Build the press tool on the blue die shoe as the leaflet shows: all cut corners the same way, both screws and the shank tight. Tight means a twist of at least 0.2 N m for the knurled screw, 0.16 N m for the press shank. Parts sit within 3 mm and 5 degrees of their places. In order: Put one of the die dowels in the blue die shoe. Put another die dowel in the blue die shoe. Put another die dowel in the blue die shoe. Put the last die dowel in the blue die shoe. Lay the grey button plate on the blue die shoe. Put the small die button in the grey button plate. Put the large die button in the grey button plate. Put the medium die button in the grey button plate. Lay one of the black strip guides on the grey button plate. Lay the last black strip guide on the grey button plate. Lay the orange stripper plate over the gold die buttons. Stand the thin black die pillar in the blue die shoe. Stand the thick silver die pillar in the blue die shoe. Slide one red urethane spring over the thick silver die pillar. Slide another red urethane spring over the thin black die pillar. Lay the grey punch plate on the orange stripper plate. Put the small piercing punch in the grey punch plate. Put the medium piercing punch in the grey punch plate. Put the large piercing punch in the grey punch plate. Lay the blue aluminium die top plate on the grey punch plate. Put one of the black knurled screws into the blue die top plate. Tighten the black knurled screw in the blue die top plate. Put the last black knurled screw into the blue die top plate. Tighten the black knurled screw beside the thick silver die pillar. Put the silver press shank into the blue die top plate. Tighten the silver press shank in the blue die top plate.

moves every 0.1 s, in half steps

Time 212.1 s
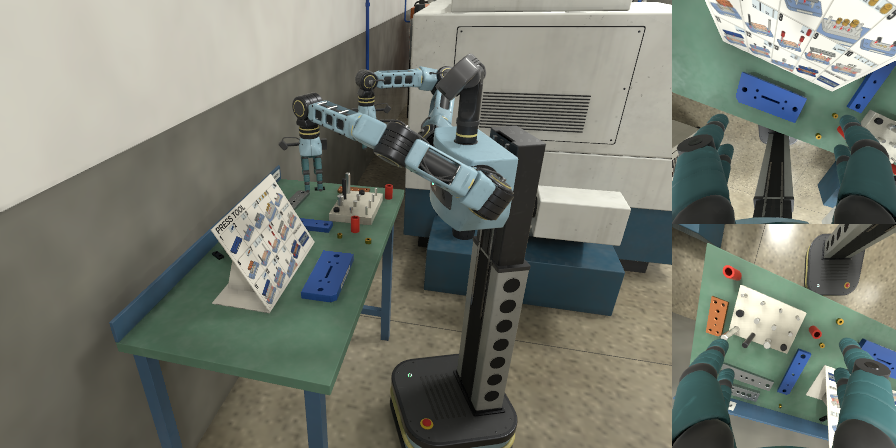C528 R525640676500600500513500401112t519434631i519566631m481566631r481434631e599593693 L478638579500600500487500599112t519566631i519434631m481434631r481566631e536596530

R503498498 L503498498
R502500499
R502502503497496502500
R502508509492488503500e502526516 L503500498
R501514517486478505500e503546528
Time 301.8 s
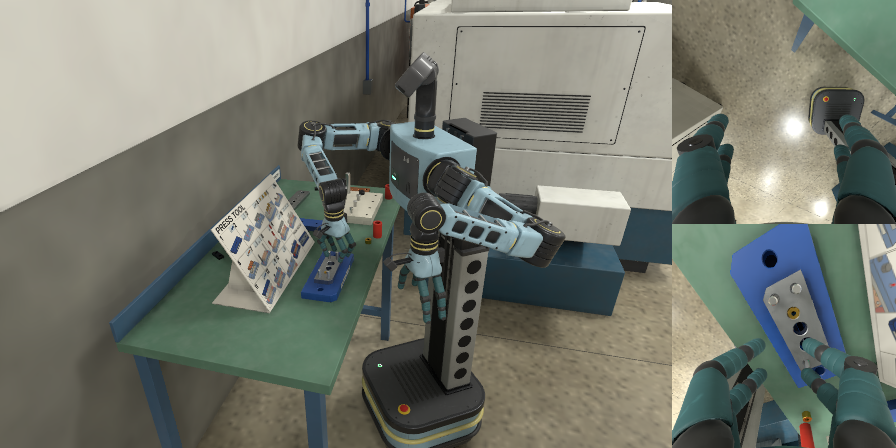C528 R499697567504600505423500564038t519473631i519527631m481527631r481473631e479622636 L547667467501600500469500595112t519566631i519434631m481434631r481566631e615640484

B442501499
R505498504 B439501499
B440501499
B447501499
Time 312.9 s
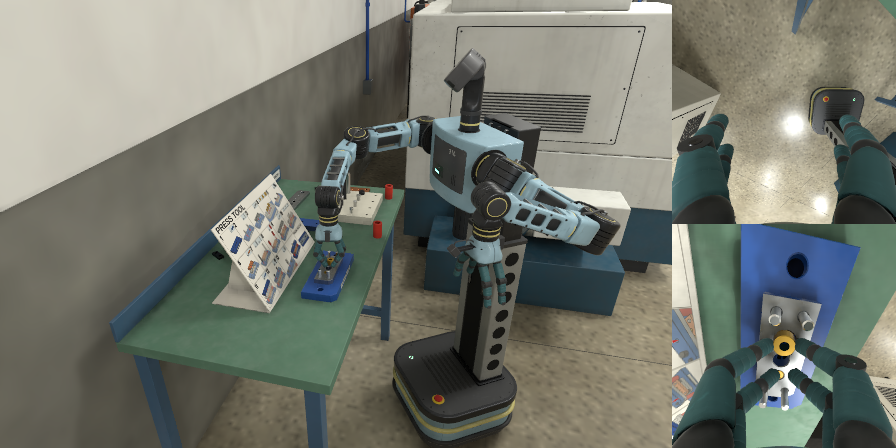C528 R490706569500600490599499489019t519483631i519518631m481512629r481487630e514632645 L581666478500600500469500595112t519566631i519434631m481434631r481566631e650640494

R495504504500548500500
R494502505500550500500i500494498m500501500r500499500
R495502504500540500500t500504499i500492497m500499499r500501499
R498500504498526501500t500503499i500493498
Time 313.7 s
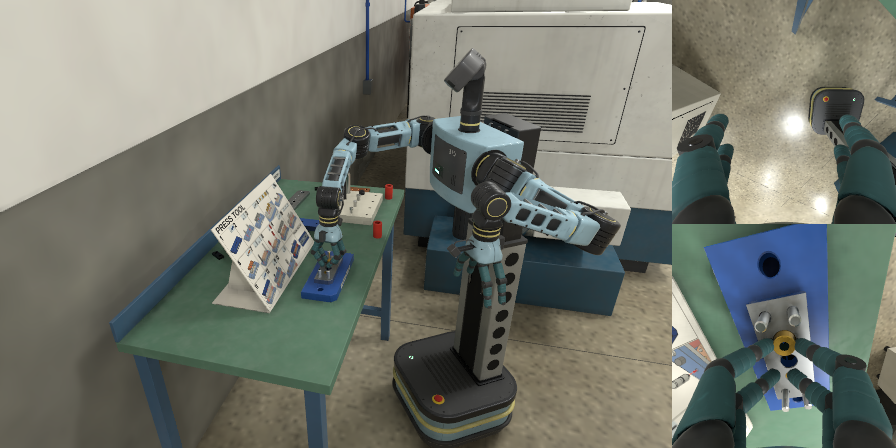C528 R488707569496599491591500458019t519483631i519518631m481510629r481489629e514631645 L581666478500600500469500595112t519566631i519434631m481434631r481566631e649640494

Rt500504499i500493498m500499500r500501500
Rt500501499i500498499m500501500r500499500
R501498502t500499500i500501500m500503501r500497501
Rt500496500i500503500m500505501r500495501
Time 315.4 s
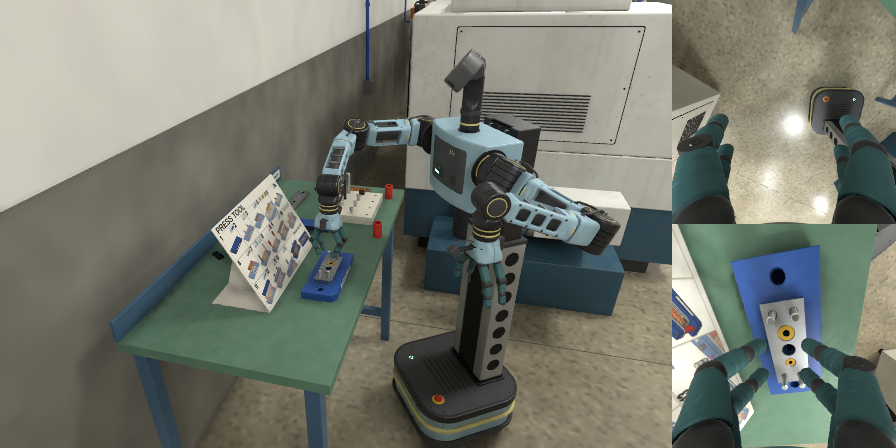C528 R489696573496600491593500463035t519475631i519526631m481526631r481475631e513624650 L581666478500600500469500595112t519566631i519434631m481434631r481566631e649640494

R517488595504460499500m500499500
R519498604504456499500
R520504605504454499500
R521512607504452499500
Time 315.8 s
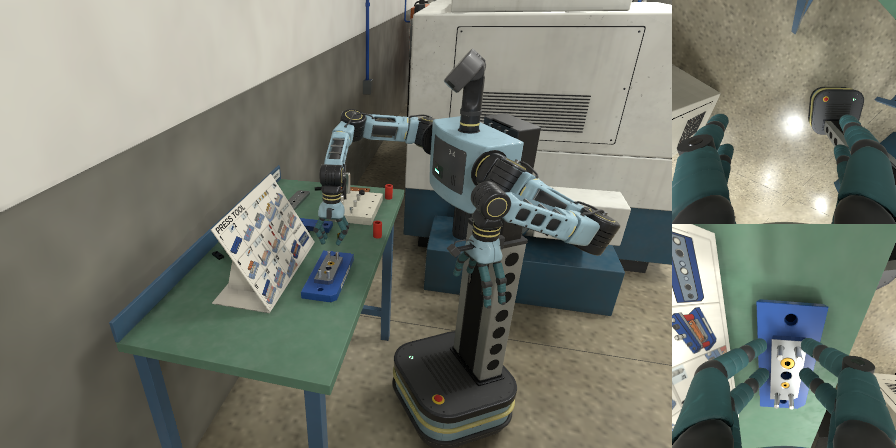C528 R492695589497600492599501486035t519475631i519525631m481525631r481475631e512622665 L580666478500600500469500595112t519566631i519434631m481434631r481566631e649640494

R521516607503452498500
R521522607503452498500
R521526607503454498500
R521528607504454499500
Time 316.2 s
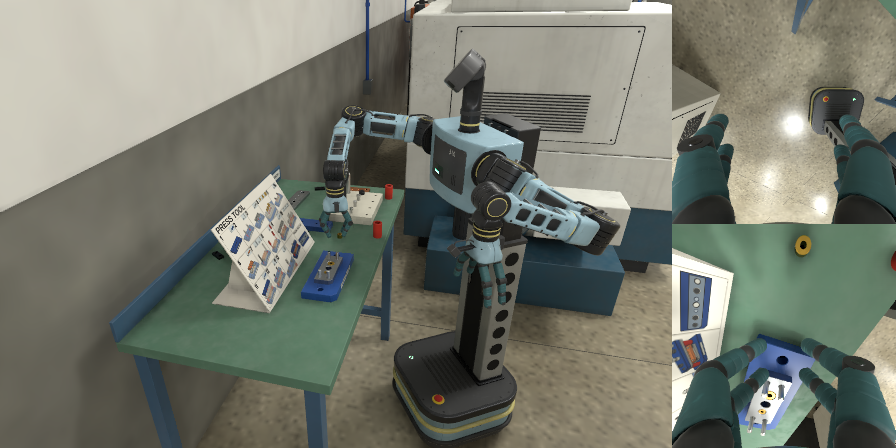C528 R495698606500600493599501513035t519475631i519525631m481525631r481475631e513622682 L581666478500600500469500595112t519566631i519434631m481434631r481566631e649640494

R521530607504454499500
R521534607502452499500
R518540597502458499500e530514573
R515550579502466499500e525514556
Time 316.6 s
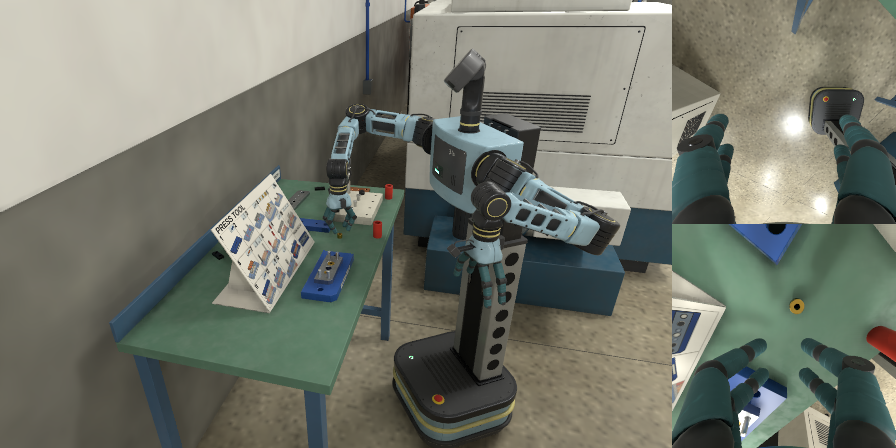C528 R498704623502600494592501539034t519475631i519525631m481525631r481475631e518625696 L581666478500600500469500595112t519566631i519434631m481434631r481566631e649640494

R510544553502476499500
R506530528
hold
hold
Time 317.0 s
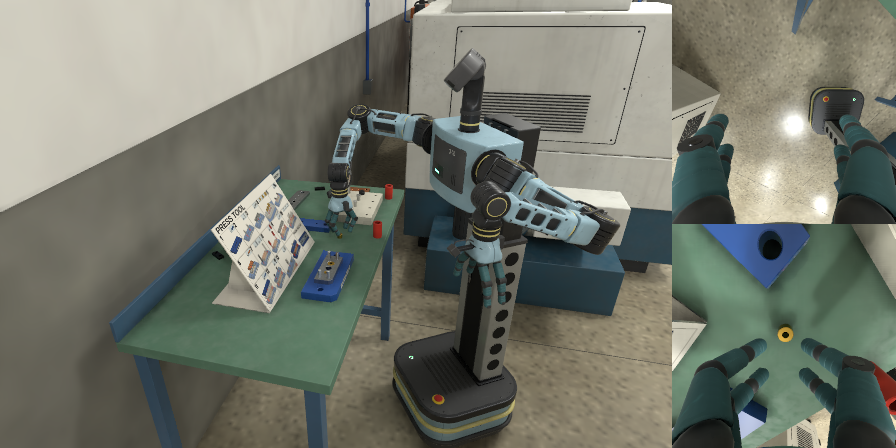C528 R500710630503600494587500549034t519475631i519525631m481525631r481475631e520627700 L580666478500600500469500595112t519566631i519434631m481434631r481566631e649640494

R502500503
hold
R502502503t500501500i500499500r500501500
R502516503t500504499i500494498m500495499r500506498
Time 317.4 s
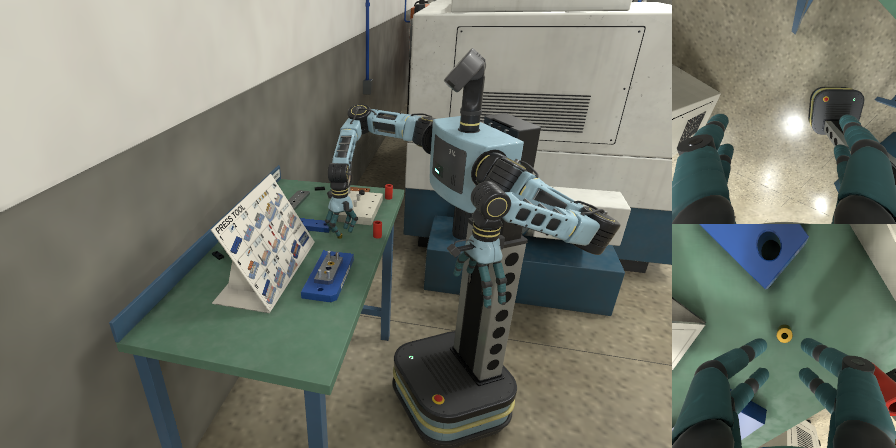C528 R500710630503600495587500549034t519475631i519525631m481525631r481475631e520627700 L581666478500600500469500595112t519566631i519434631m481434631r481566631e649640494

R502532503t500503500i500497500m500497500r500503500
R502538503t500503499i500494498m500495499r500506498
R501530502t500499501i500501501m500501501r500499501
R501518502t500503499i500495499m500496499r500505499
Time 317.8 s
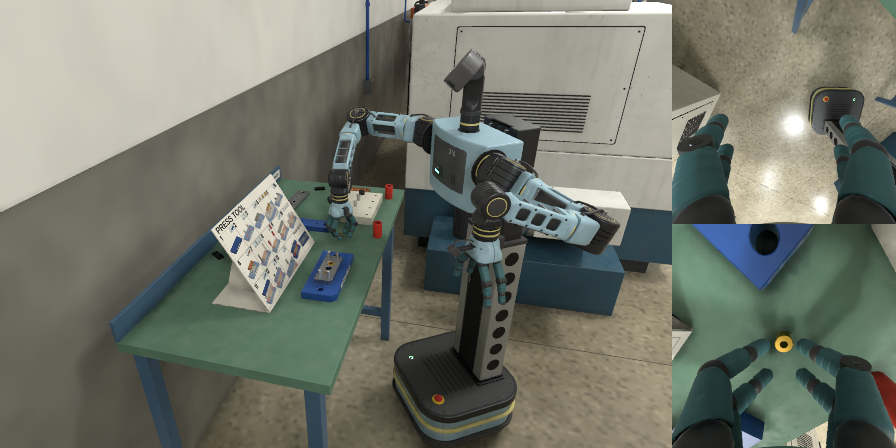C528 R500716630503600495587500549027t519478631i519521630m481521630r481479631e520629699 L580666478500600500469500595112t519566631i519434631m481434631r481566631e649640494

Rt500500501i500501501m500501501r500498501
hold
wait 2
Rt500506500i500495500m500495500r500505500
Ri500495500
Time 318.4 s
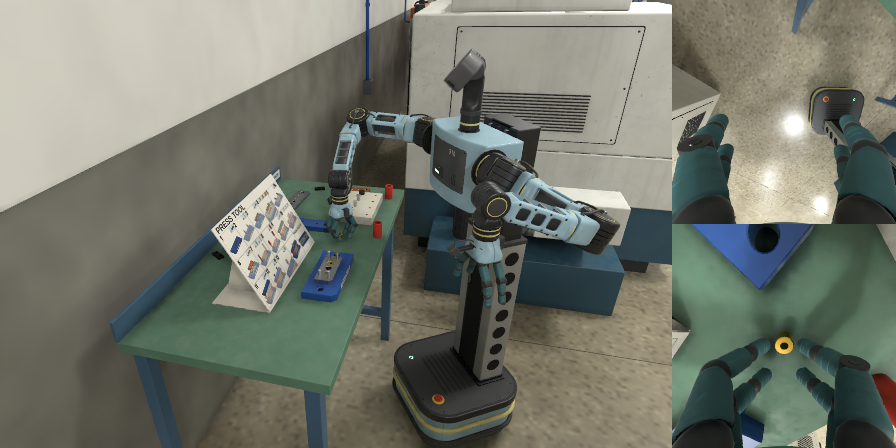C528 R500716630503600495587500549025t519479632i519521631m481521631r481479631e519629699 L581666478500600500469500595112t519566631i519434631m481434631r481566631e649640494

Rt500506500i500495500m500495500r500505500
Rt500502500i500499500m500498500r500502500
Rt500505498i500493498m500494498r500506498
Rt500508496i500487495m500489495r500511495
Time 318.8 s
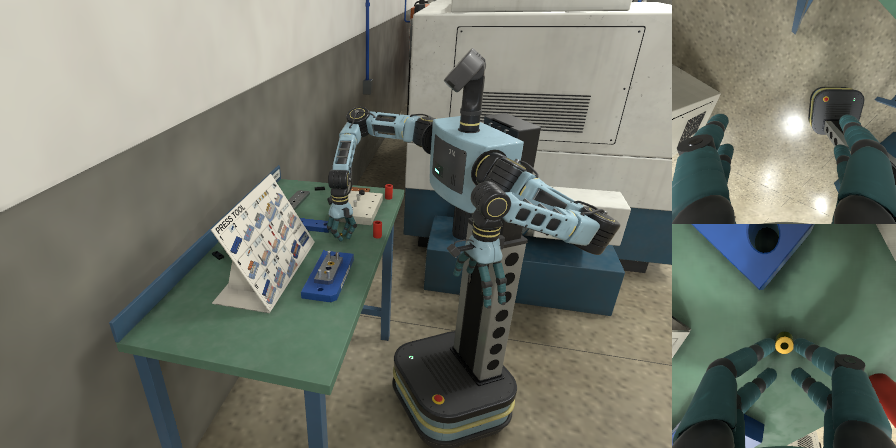C528 R500716630503600495587500549016t519485631i519517631m481514630r481485630e519629699 L580666478500600500469500595112t519566631i519434631m481434631r481566631e649640494

R502498503t500509496i500485494m500487495r500513495
R502488503t500509497i500485494m500490496r500510496
R501478502t500509497i500485494
R501464502
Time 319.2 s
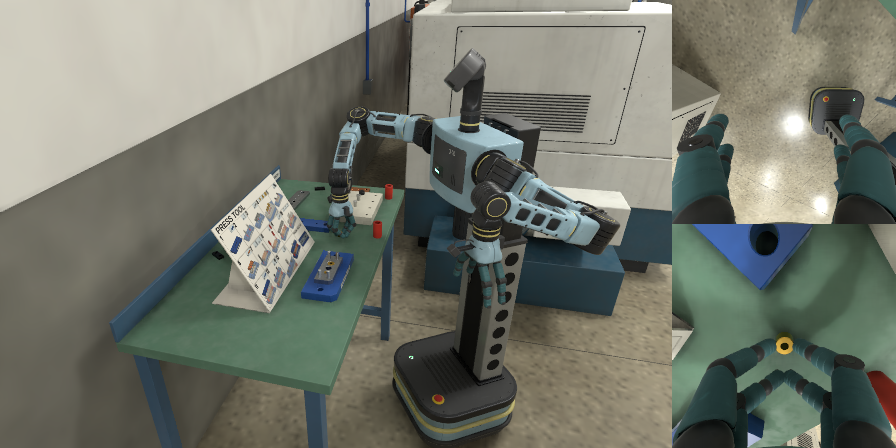C528 R500715630503600495587500549014t519485630i519516631m481506627r481493627e520629700 L580666478500600500469500595112t519566631i519434631m481434631r481566631e649640494

R501458502
R501466502
Rt500508497i500486495m500497499r500503499
hold
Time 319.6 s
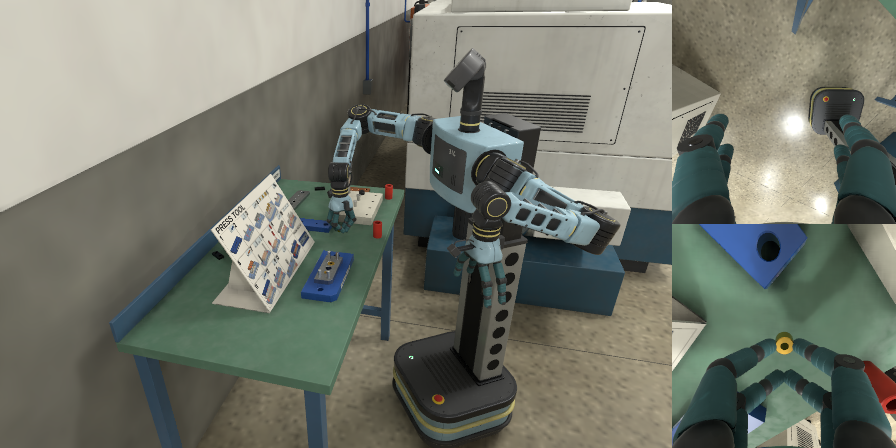C528 R500709630503600494587500549014t519485630i519516631m481506627r481493627e521627701 L581666478500600500469500595112t519566631i519434631m481434631r481566631e649640494

Ri500487495m500498499r500502499
hold
Rt500507498
R499492486500494500500m500498500r500502500
R496482455500484500500
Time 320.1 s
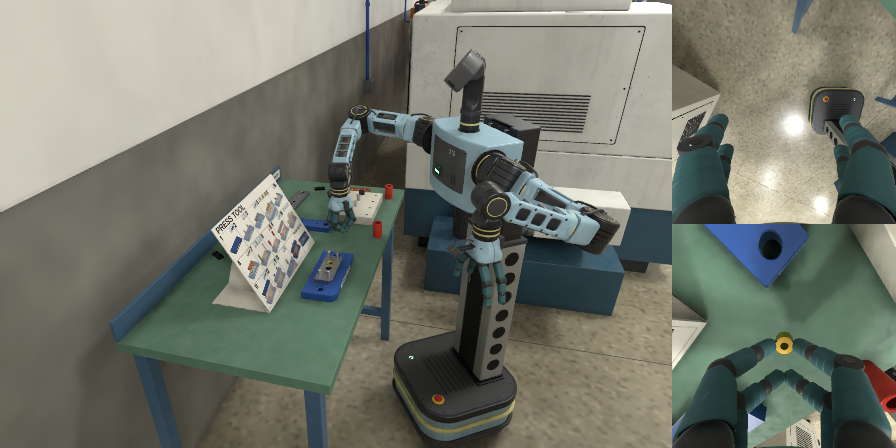C528 R500709629503600495587500549015t519485631i519516631m481507627r481493627e520627701 L580666478500600500469500595112t519566631i519434631m481434631r481566631e649640494

R493468422501472502500
R492460393501462502500i500489496m500499500r500501500e460482402
R489454380501456502500t500506498i500490497m500500499r500500499e464480389
R490452374500454500500i500491497m500501500r500499500e470480382
